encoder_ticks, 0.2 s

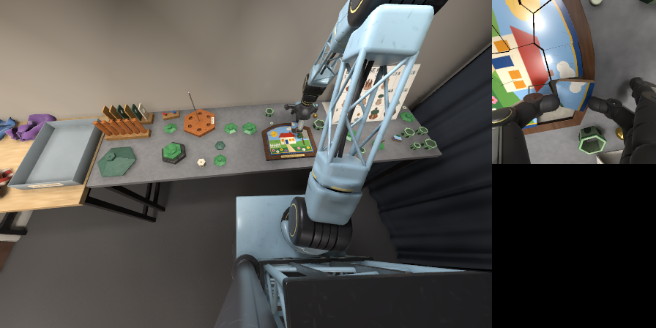R joints 9 34 -3 117 2 27 -2, 635 -120 48, 4 -2 -100, 98 -19 4, 41, tips 0 -33 159, 30 98 176, 0 31 161, -30 94 176. Torso joints 472. Base. Head -2 63. Camera 3 201 803, 45 -1 -89, -3 -100 0
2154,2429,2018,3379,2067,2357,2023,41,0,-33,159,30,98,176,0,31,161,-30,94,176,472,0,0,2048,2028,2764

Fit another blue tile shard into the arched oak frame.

2186,2424,2049,3391,2037,2355,1934,27,0,-28,157,30,97,176,0,23,158,-30,94,176,472,0,0,2048,2030,2765
